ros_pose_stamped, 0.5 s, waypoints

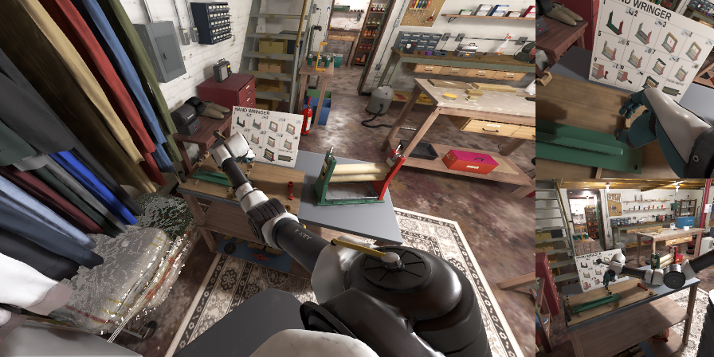R 692 -318 109, 24 21 -95, 48 -87 -7, 27, tips 15 26 124, 23 68 125, 6 68 125, -10 40 66, -21 39 60. Base. Head -35 43. Camera 79 -51 674, 57 -41 -71, -57 -82 2
pose: {position: {x: 0.6917, y: -0.3181, z: 0.1094}, orientation: {x: -0.957, y: -0.240, z: -0.146, w: 0.076}}
gripper: {position: 0.0274}
thumb: {thumb_x: 0.0153, thumb_y: 0.0257, thumb_z: 0.1244}
index: {index_x: 0.0234, index_y: 0.0682, index_z: 0.1250}
middle: {middle_x: 0.0061, middle_y: 0.0680, middle_z: 0.1248}
ring: {ring_x: -0.0099, ring_y: 0.0404, ring_z: 0.0659}
little: {little_x: -0.0213, little_y: 0.0391, little_z: 0.0596}
base: {forward: 0.0000, left: 0.0000, turn_left: 0.000}
head: {pan: -0.607, tilt: 0.758}

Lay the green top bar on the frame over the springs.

pose: {position: {x: 0.7185, y: -0.2320, z: 0.0731}, orientation: {x: -0.918, y: -0.327, z: -0.210, w: 0.077}}
gripper: {position: 0.0277}
thumb: {thumb_x: 0.0154, thumb_y: 0.0253, thumb_z: 0.1245}
index: {index_x: 0.0234, index_y: 0.0684, index_z: 0.1250}
middle: {middle_x: 0.0061, middle_y: 0.0681, middle_z: 0.1248}
ring: {ring_x: -0.0099, ring_y: 0.0403, ring_z: 0.0660}
little: {little_x: -0.0211, little_y: 0.0392, little_z: 0.0597}
base: {forward: 0.0002, left: 0.0001, turn_left: 0.000}
head: {pan: -0.606, tilt: 0.759}
